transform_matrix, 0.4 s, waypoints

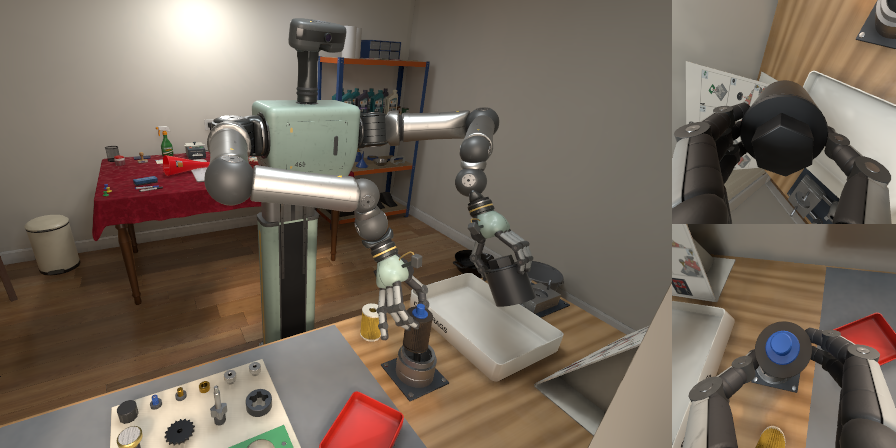R 644 15 184, 64 17 -75, 25 -97 0, 49, tips 0 -34 144, 23 31 146, 0 33 146, -23 85 142. L 657 269 253, 63 4 -77, -74 -28 -61, 84, tips 0 51 144, 23 -46 146, 0 -51 146, -23 -43 146. Base. Camera 1136 -472 710, -80 44 -42, 46 88 5
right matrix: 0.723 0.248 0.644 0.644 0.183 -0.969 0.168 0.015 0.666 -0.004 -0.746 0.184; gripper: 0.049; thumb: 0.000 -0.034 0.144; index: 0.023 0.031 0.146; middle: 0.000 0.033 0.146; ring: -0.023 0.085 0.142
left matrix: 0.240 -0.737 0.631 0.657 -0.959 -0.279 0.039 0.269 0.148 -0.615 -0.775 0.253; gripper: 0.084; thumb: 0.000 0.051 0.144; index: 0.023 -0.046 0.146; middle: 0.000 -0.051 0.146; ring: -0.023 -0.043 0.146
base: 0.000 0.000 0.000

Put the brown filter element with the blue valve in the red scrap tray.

right matrix: 0.740 0.161 0.653 0.680 0.118 -0.987 0.109 -0.077 0.662 -0.003 -0.749 0.158; gripper: 0.034; thumb: 0.000 0.005 0.128; index: 0.023 0.001 0.136; middle: 0.000 0.001 0.136; ring: -0.023 0.079 0.145
left matrix: 0.240 -0.738 0.630 0.658 -0.960 -0.278 0.040 0.268 0.146 -0.614 -0.775 0.252; gripper: 0.069; thumb: 0.000 0.008 0.135; index: 0.023 -0.022 0.144; middle: 0.000 -0.026 0.144; ring: -0.023 -0.020 0.143
